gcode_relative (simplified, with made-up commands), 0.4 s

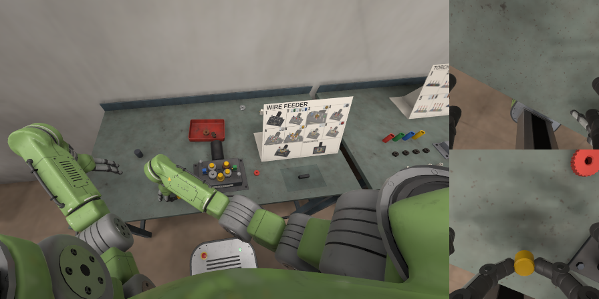R 387 169 41, 0 0 -100, 49 -87 0, 126, tips 18 -75 146, 18 72 147, -18 16 144, -18 -16 144. L 419 424 205, 0 0 -100, 49 -87 0, 126, tips 18 74 147, 18 -74 147, -18 -74 147, -18 74 147. Base. Head -8 58. Camera 102 -7 825, 52 -8 -85, -14 -99 0

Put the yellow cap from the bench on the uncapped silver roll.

T1 G91 G1 X3.7 Y-11.4 Z56.2
